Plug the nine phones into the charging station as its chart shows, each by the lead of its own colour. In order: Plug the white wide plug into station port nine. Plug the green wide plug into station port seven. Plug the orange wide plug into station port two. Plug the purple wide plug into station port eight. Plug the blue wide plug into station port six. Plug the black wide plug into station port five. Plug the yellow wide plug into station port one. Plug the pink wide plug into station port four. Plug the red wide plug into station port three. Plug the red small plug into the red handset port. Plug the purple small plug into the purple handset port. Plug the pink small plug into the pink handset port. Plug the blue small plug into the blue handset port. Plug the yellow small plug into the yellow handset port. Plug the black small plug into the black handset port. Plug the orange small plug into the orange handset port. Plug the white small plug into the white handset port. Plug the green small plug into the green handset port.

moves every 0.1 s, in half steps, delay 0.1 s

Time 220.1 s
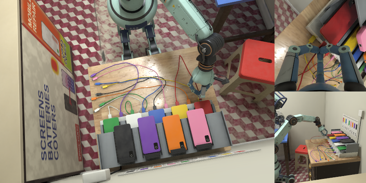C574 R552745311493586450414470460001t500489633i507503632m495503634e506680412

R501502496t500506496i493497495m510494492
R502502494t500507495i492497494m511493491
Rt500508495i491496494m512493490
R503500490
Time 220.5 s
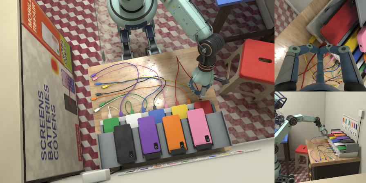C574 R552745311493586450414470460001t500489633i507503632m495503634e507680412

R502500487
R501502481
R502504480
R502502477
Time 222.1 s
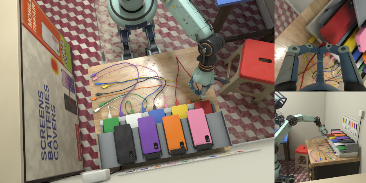C574 R552745311493586450414470459000t500489633i507502632m495503634e506679413

R498498516
R498498513t500506496i494498496m510494493
hold
hold
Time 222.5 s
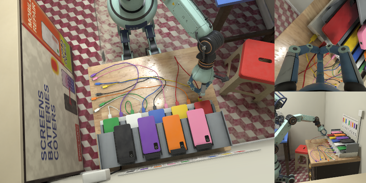C574 R552745313493586450414470460000t500489633i507502632m495503634e506678414

hold
hold
R502500497498496496500
R503498492496494495500
R501498491
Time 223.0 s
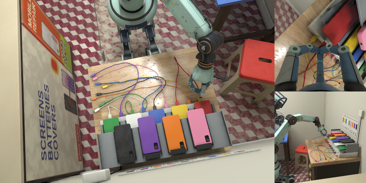C574 R552744312496586449414471458000t500489633i507502632m495503635e505677415

R501500491498498499500
R503502492
R502500494
R501502496
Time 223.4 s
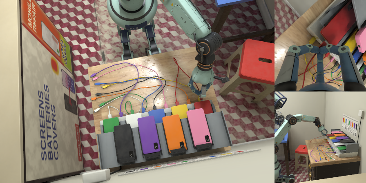C574 R553744311497585448414471458000t500489633i507502632m495503635e505678414

R501504496
R499504494t500507495i492497494m512493491
R500502493t500508495m512493490
R501502491i491496494m513493490
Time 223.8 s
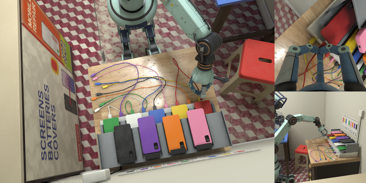C574 R553745311497585448414471457000t500489633i507502632m495503634e505678414

R502502487
R500502483
R502502480
R502502477
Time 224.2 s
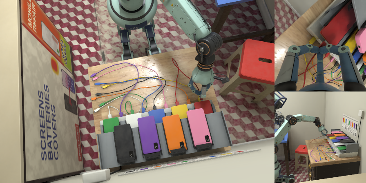C574 R553744311497586449414471457001t500488633i507502632m494503634e506679413

R502502477
R502504480
R503504485
hold
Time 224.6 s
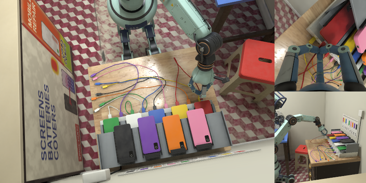C574 R553744311497586448414471457001t500488633i507502632m494502634e505679413

hold
R502506484
hold
hold
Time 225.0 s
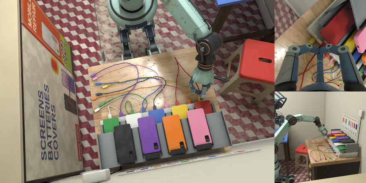C574 R553744311497586448414471457001t500488633i507502632m494502634e505679413

hold
R500506486
R499506492
R496508499
R495508507
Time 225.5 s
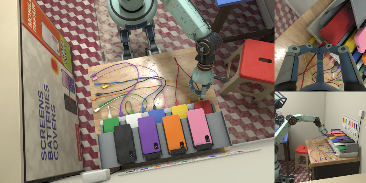C574 R553744311497585448414471457000t500488633i507502632m495503634e505678414

R495506511i491497493
R497502510t500506496i493498495m510494492
R499500504
R500500500
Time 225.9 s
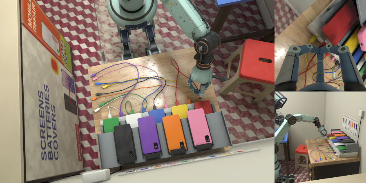C574 R552745313497585448414471458000t500489634i507502633m495503635e504677415

hold
hold
R500500497500500497500
R500500493498502496500
R500498490
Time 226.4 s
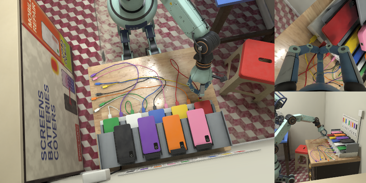C574 R552745312498585448414472458000t500489634i507502633m495503635e504677415

R501500491
R500502493
R500502493
Rt500507495m512494491
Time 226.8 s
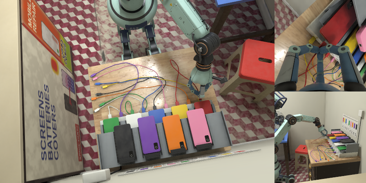C574 R552745311498585447413472459000t500489633i507502632m495503635e504677414

R501504491t500508495i492497494m512493491
Rt500508494i491496493m513493489
R501502488
R502502487
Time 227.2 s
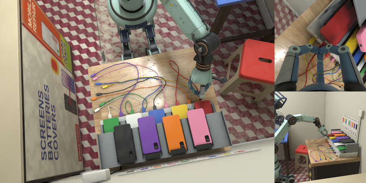C574 R552746311498585447413472458000t500489633i507502632m494503634e504678414

R502502484m513493490
R502502480
R502502477
R503502475t500509495
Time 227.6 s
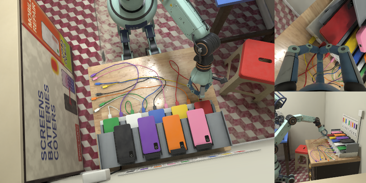C574 R552745310498585448413472458001t500488633i507502632m494502634e505678413

R504504473
R503504478
R503504482
hold
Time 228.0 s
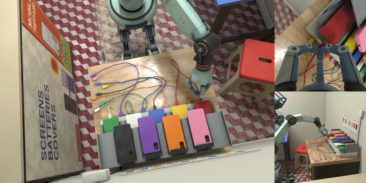C574 R552745310498585448414472458001t500488633i507501632m494502634e505678413

hold
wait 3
R503504490
R501504498
R500502507
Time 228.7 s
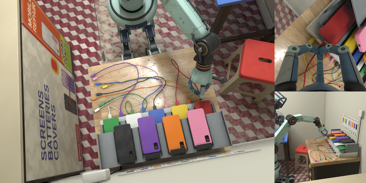C574 R552745311498585448413472458001t500488633i507502632m494502634e504677414

R501500513
R499500512t500507495i492497494m512493491
Rt500506496i493498495m511494492
hold
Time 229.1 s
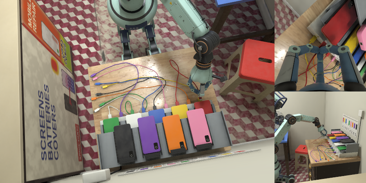C574 R552745312498585447413472459000t500489633i507502632m495503634e504676416

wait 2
R501500498
R502500494
R501500491
R501500491
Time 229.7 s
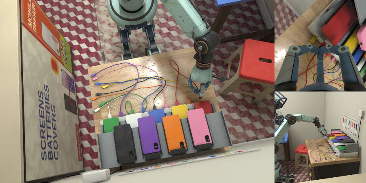C574 R552745312498585447413472459000t500489633i507502632m495503635e504677415

R500500493
R502502494
R502502494
R502504494t500507495i492497494m512493491
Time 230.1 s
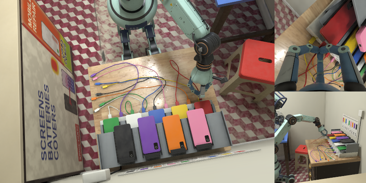C574 R552745311498585447413472459000t500489633i507502632m495503635e505678414

R500504493t500508495i491497494m513493490
R501502491
R501500488
R502500484
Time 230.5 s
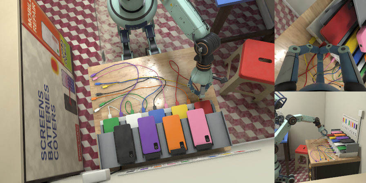C574 R552745311498585447413472458000t500489633i507502632m494503635e505678414

R501502481
R502502477
R503502475
R503502475t500509495i491497494
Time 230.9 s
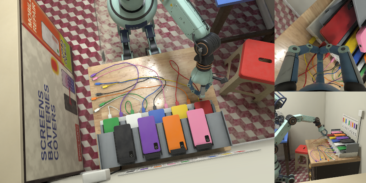C574 R552745311498585448414472458001t500488633i507502632m494502634e505678413

R503504478
R503504482
hold
R503506482
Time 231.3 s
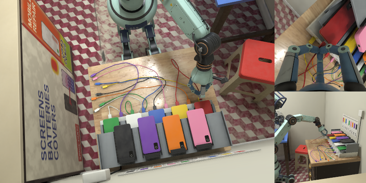C574 R552745311498585448414472458001t500488633i507502632m494502634e505678414

hold
hold
R503504482
hold
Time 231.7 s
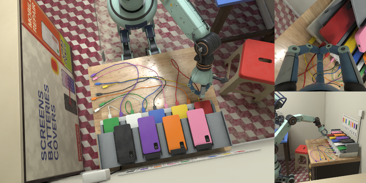C574 R552745311498585448413472458001t500488633i507502632m494503634e505678413

hold
R500504493
R499506502
R499504512
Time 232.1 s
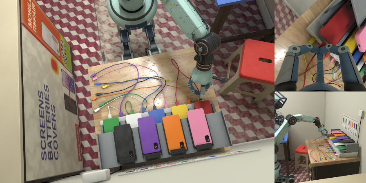C574 R552745311498585447413472458000t500489633i507502632m495503635e504677414

R496502519
R497500515t500506496i493498495m511494492
hold
hold
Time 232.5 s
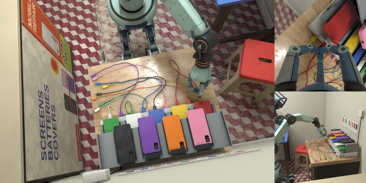C574 R552745313498585447413472459000t500489633i507502633m495503635e503675416

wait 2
R501498496
R503498492
R503498492499500502500
R503498492
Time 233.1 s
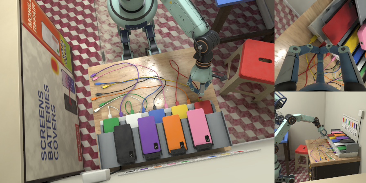C574 R552745312498585447413472459000t500489633i507502633m495503635e504676415

hold
hold
hold
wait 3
R500498497
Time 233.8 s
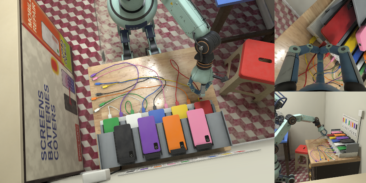C574 R552745312497585447414471459000t500489633i507502633m495503635e504677415

R501498496
R501500496
R501502496
R500500493
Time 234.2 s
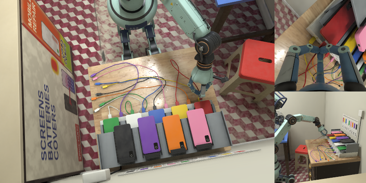C574 R552745311497585447414471459000t500489633i507502633m495503635e505677414

hold
Rt500507495i492497494m512493491
Rt500508494i491496493m513492490
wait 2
R501500496
R502502494
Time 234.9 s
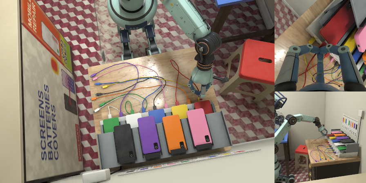C574 R553745311497585447414471459000t500489633i507502632m495503635e505678414

R503502490
R502502487
R502502487
R502502484
